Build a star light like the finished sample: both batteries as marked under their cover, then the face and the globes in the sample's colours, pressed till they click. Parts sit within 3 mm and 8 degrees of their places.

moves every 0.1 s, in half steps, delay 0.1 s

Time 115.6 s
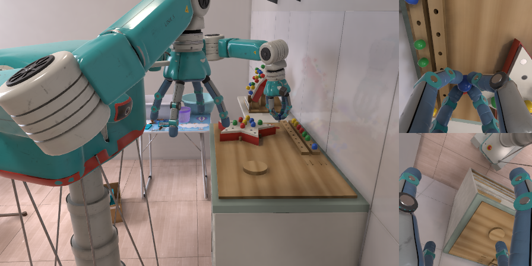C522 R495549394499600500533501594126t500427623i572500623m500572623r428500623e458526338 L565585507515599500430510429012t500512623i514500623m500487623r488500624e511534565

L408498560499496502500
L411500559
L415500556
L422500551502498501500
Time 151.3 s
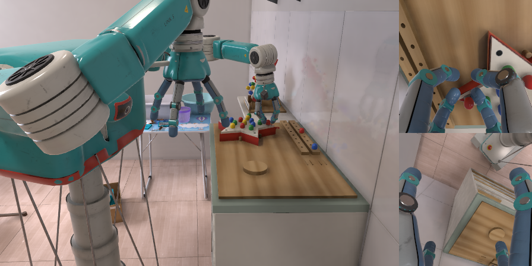C522 R495549394499600500533501594126t500427623i572500623m500572623r428500623e458526338 L561589505513599497416509446024t500519623i519500623m500481623r482500622e509535568

L583498431500472500500
L583500434500478500500
L582502433499484497500
L575514438
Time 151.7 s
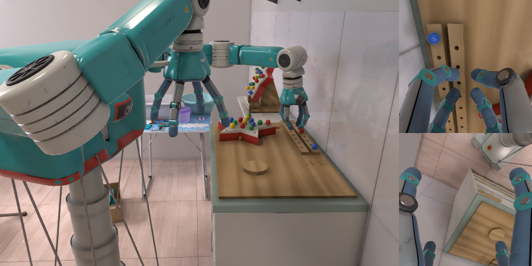C522 R495549394499600500533501594126t500427623i572500623m500572623r428500623e458526338 L579589490513599499427509432024t500519623i519500623m500481623r482500622e520539546

L566528447
L542540469
L517546488
L504538500
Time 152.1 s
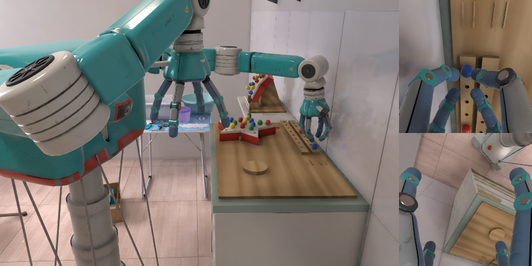C522 R495550393499600500533501594126t500427623i572500623m500572623r428500623e458526338 L590596480513599500429510430024t500519623i519500623m500481623r482500622e524541524

L499524502
hold
L498500499
hold
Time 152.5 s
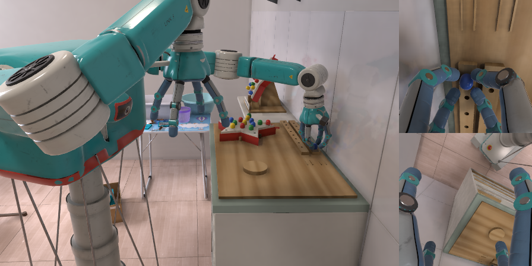C522 R495549394499600500533501594126t500427623i572500623m500572623r428500623e458526338 L591601480514599500429510430024t500519623i519500623m500481623r482500622e524544523

hold
L497500501t500493500i492500500m500507500r507500500
L496502503t500499499i497500499m500502499r502500499
Lt500494498i491500496m500509497r508500497
Lt500496500i495500500m500504500r504500500
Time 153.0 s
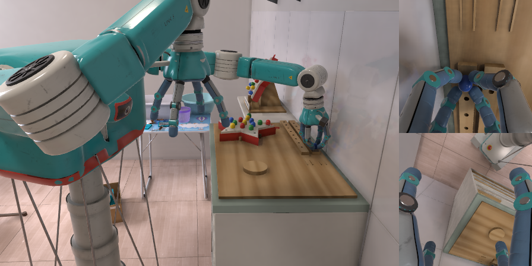C522 R495549394499600500533501594126t500427623i572500623m500572623r428500623e458526338 L590602481514599500429510430017t500515622i515500623m500485622r485500622e524545523

Lt500498501i502500501m500500501r497500501
Lt500499499i496500498m500504498r504500498
L499488502t500494495i488500492m500512493r512500493
L497476501t500489493i482500489m500517489r517500490
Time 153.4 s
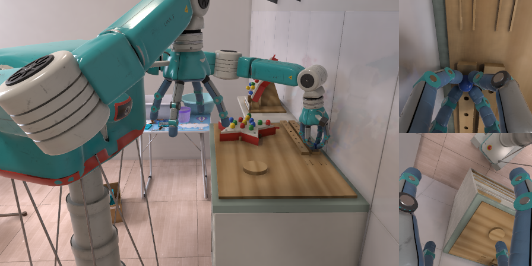C522 R495549394499600500533501594126t500427623i572500623m500572623r428500623e458526338 L590601480514599500429510430015t500514623i514500623m500486623r485500622e524545523

L493452501t500490494m500516491r515500492
L484436506i484500491
L457434519500498500500m500514492
L429444532500496500500
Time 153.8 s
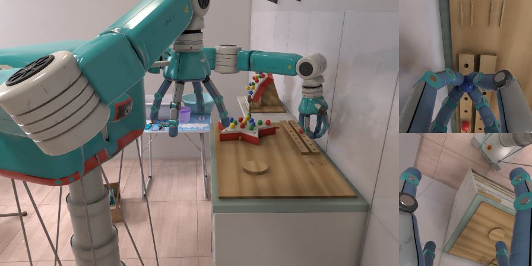C522 R495549394499600500533501594126t500427623i572500623m500572623r428500623e458526338 L588591481514599500429510430012t500513621i512500621m500488621r487500621e524541526

L411464541500488500500
L404484542499480502500
L399494542499472502500
L399498542499466502500
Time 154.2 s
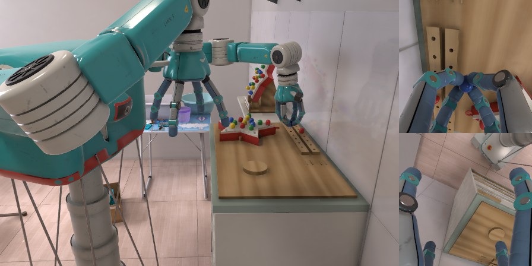C522 R495549394499600500533501594126t500427623i572500623m500572623r428500623e458526338 L572585489515599501435510425012t500513621i512500621m500488621r487500621e520537546

L401500543501466503500
L401498543501466503500
L399498542500466500500
L401498543500466500500
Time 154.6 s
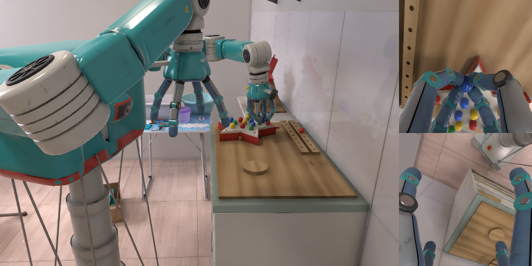C522 R495549394499600500533501594126t500427623i572500623m500572623r428500623e458526338 L549585499514599504458510410012t500513621i512500621m500488621r487500621e513535562

L406498541499470502500
L415500537501476503500
L430504530501486503500
L445506522499492502500
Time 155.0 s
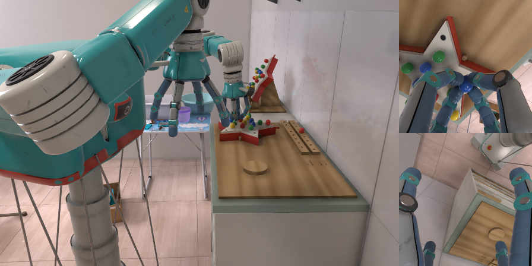C522 R495549394499600500533501594126t500427623i572500623m500572623r428500623e458526338 L530586508513599507477510403012t500513621i512500621m500488621r487500621e505532573

L464508514
L480508508
Lm501515491r513500493
hold
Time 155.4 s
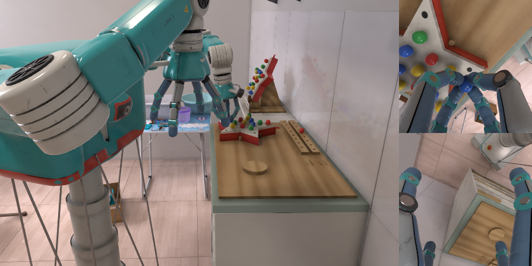C522 R495549394499600500533501594126t500427623i572500623m500572623r428500623e458526338 L523588510512599507479509403012t500513621i512500621m500488621r487500621e501531577

hold
L497508501
L497520501
L497528501
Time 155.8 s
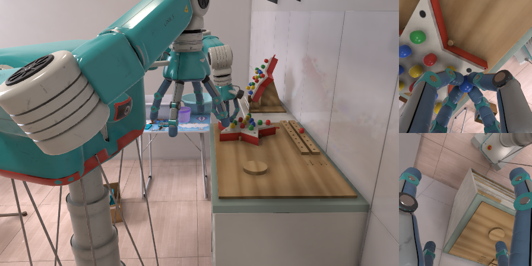C522 R495549394499600500533501594126t500427623i572500623m500572623r428500623e458526338 L523590510512599507479509403012t500513621i512500621m500488621r487500621e501531577

L499528502
L499522502
L497516501
L498508499
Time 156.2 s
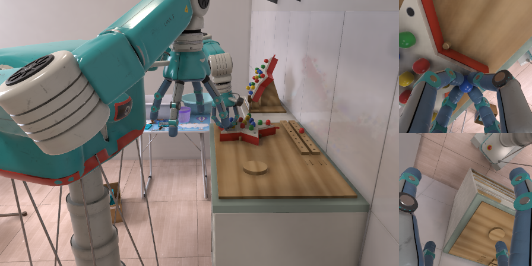C522 R495549394499600500533501594126t500427623i572500623m500572623r428500623e458526338 L523595511512599507479509403012t500513621i512500621m500488621r487500621e501534577

hold
hold
L498498499t500495497i492500496m500508496r507500497
Lt500499500i499500500m500500501r500500501
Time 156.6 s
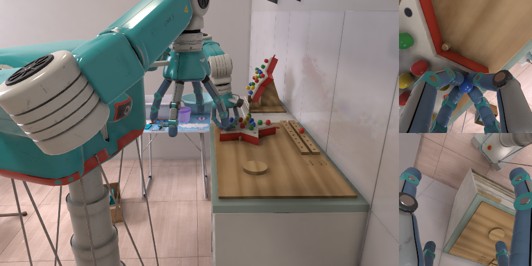C522 R495549394499600500533501594126t500427623i572500623m500572623r428500623e458526338 L523596510512599507479509403012t500513621i512500621m500488621r487500621e501534577

Lt500501500i501500500m500499500r499500500
L497496501t500502500i501500500m500499500r498500500
L499486502
L504474502
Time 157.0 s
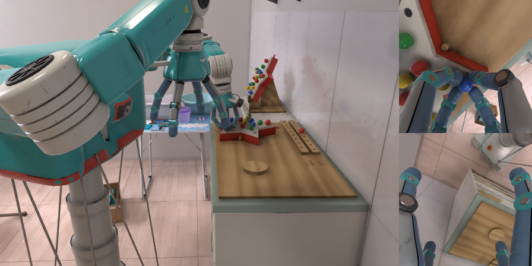C522 R495549394499600500533501594126t500427623i572500623m500572623r428500623e458526338 L523596510512599507479509403016t500515622i515500622m500486622r485500622e501534577

L528466502501502498500
L557468506501506498500t500501501i502500501m500497501r498500501
L587478509500518500500t500502501i503500501m500496501r498500501
L604488511500532500500t500503501i504500501r497500501
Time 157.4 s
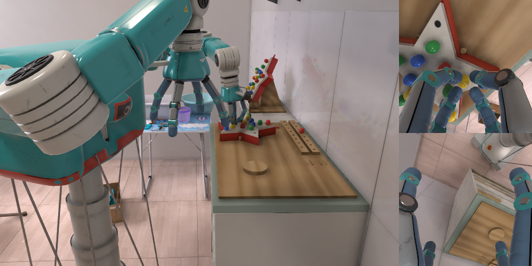C522 R495549394499600500533501594126t500427623i572500623m500572623r428500623e458526338 L529590511512599507477510403017t500516622i515500622m500485622r484500622e501532577

L610494511500538500500m500497501
L610496511500540500500
L613496511501542498500e529510468
L613498511501542498500i501500500e530510461
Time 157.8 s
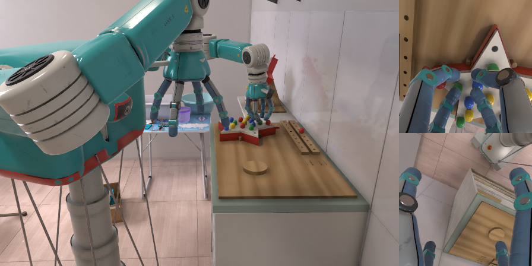C522 R495549394499600500533501594126t500427623i572500623m500572623r428500623e458526338 L556589513513599503450509414024t500519623i518500623m500481623r482500623e506535572

L612498512501538498500e535512450
L610502511500530500500e538512441
L604510511499518497500e539514434
L591524509e536520431
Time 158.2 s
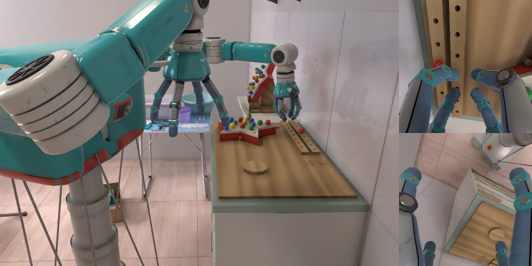C522 R495550394499600500533501594126t500427623i572500623m500572623r428500623e458526338 L580589515513599500430509429024t500519623i519500623m500481623r481500623e513537561

L560540505e524526447
L528550502
L507542504
L501524503
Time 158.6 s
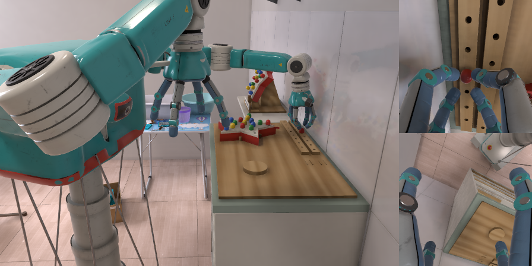C522 R495549394499600500533501594126t500427623i572500623m500572623r428500623e458526338 L591599516514599500429510430024t500519623i519500623m500481623r481500623e519542550

L497508501
L498502499
L498498499500500500500
hold
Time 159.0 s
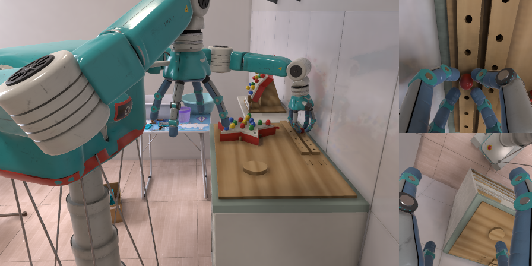C522 R495549394499600500533501594126t500427623i572500623m500572623r428500623e458526338 L591601516514599500429510430024t500519623i519500623m500481623r481500623e519544550

Lt500497500i496500500m500504500r503500500
L497498501t500492500i492500500m500508500r508500500
L498500499t500497499i494500498m500506498r505500498
Lt500498500i498500500m500503500r502500500
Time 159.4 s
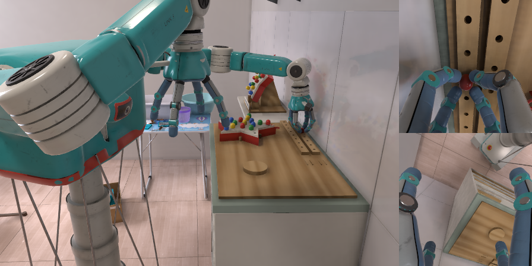C522 R495549394499600500533501594126t500427623i572500623m500572623r428500623e458526338 L591601516514599500429510430015t500514623i515500623m500485623r485500623e519544549

Li498500499m500502499r502500499
L497498501t500493497i491500496m500509496r509500496
Lt500488494i484500491m500516491r516500491
L499490502t500487493i482500490m500519489r519500490
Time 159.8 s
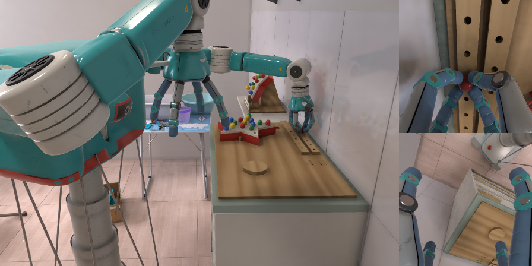C522 R495549394499600500533501594126t500427623i572500623m500572623r428500623e458526338 L591601516514599500429510430013t500513622i513500622m500487623r487500622e519544549

L497476501r518500490
L494456499
L487440496
L463436489
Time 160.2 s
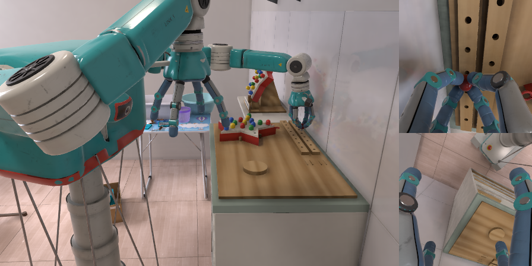C522 R495549394499600500533501594126t500427623i572500623m500572623r428500623e458526338 L591597516514599500429510430011t500513622i512500622m500488622r488500622e519542550

L434442481500498500500
L414462476500490500500
L405480471500482500500
L402492468499478502500
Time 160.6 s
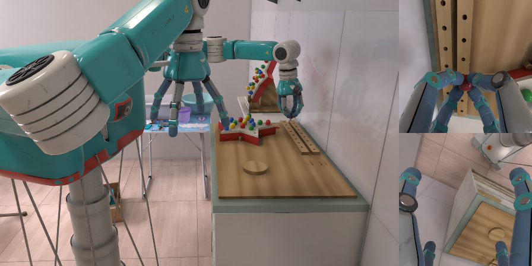C522 R495549394499600500533501594126t500427623i572500623m500572623r428500623e458526338 L579586512515599500431510428011t500513622i512500622m500488622r488500622e515536559

L404496469499476502500
L409500471499478502500
L418502476499480502500
L432504480499486502500
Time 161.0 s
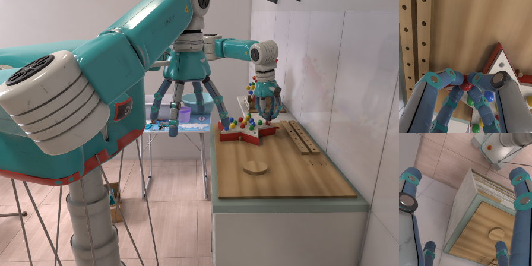C522 R495549394499600500533501594126t500427623i572500623m500572623r428500623e458526338 L556586505514599503445510417011t500513622i512500622m500488622r488500622e511534565

L448504484
L467506490500498500500
L480506495
L492504498
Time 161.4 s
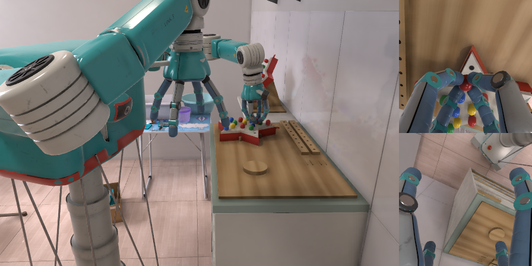C522 R495549394499600500533501594126t500427623i572500623m500572623r428500623e458526338 L547587502514599503450510414011t500512622i512500622m500488622r488500622e510534567

hold
hold
hold
L498508499
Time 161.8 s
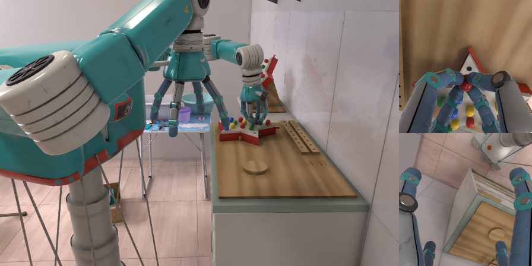C522 R495549394499600500533501594126t500427623i572500623m500572623r428500623e458526338 L547588502514599503450510414011t500512622i512500622m500488622r488500622e509535567

L498518499
L497524501
L497524501
L497522501
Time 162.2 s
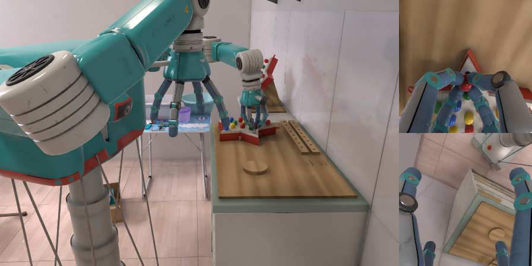C522 R495549394499600500533501594126t500427623i572500623m500572623r428500623e458526338 L547592502514599503450510414011t500512622i512500622m500488622r488500622e510536567

L499514502
L500506500
hold
hold
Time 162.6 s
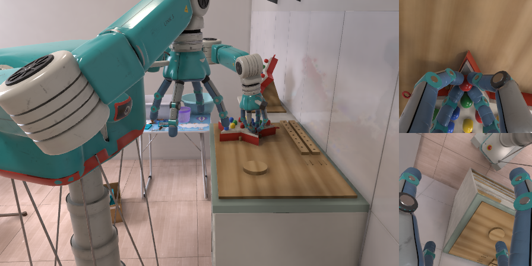C522 R495549394499600500533501594126t500427623i572500623m500572623r428500623e458526338 L547595502514599503450510414011t500512622i512500622m500488622r488500622e510538567

hold
L497498501t500494497i491500496m500509496r509500496
L497496501t500501500i499500500m500501500r501500500
Lt500502500i501500500m500499500r499500500
L500496500t500502500i502500500m500498500r497500500
L500486500t500503499i503500499m500497499r496500499
L498472499t500508500i508500500m500491500r492500500
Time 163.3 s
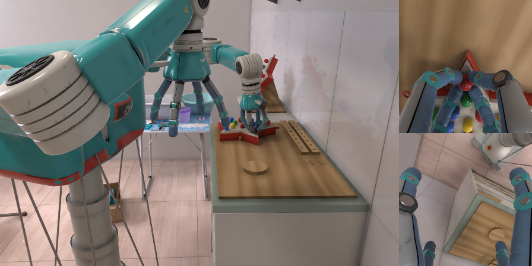C522 R495549394499600500533501594126t500427623i572500623m500572623r428500623e458526338 L546595502514599503450510414015t500515623i514500623m500486623r486500623e510538567

L493450496t500516501i517500501m500483501r484500501
L484430492499500502500t500522501i524500501m500477501r477500501
L466420479498500508500t500526500i527500500m500473500r473500500
L446420465498500513500t500521500i522500500m500478500r477500500
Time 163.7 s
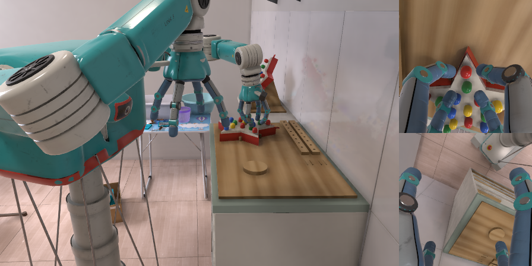C522 R495549394499600500533501594126t500427623i572500623m500572623r428500623e458526338 L546588501514599503449510414039t500527623i525500623m500475623r475500623e510534567

L432430456497500514500i514500500
L431442455496500513500
L439456461497500512500
L452466470498500508500m500498500
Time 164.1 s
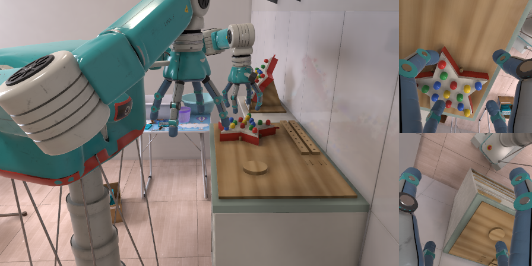C522 R495549394499600500533501594126t500427623i572500623m500572623r428500623e458526338 L532571492504600501449503414087t500551623i550500624m500450624r449500623e512529562

L468476480
L479486488
L489492495
hold
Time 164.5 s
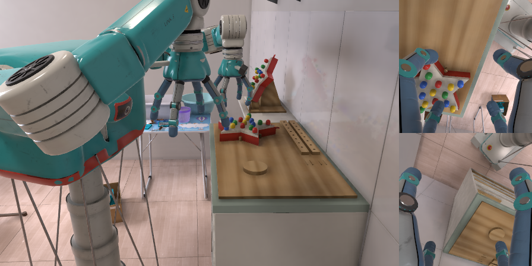C522 R495549394499600500533501594126t500427623i572500623m500572623r428500623e458526338 L525566488501600500449500414089t500552623i551500623m500448624r448500623e514527558

hold
hold
hold
hold
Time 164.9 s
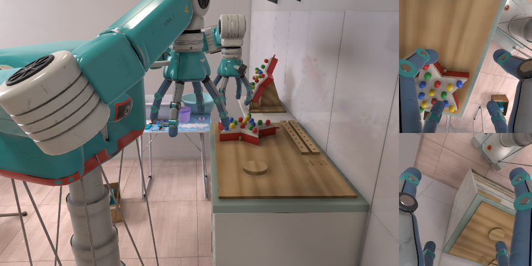C522 R495549394499600500533501594126t500427623i572500623m500572623r428500623e458526338 L524566487501600500449500414090t500552623i551500623m500448624r448500623e514527558

hold
hold
hold
hold
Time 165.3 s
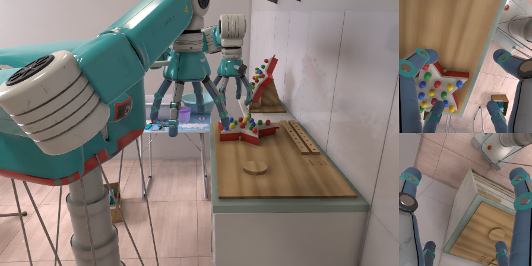C522 R495549394499600500533501594126t500427623i572500623m500572623r428500623e458526338 L524566487500600500449500414090t500552623i551500623m500448624r448500623e514527558

done
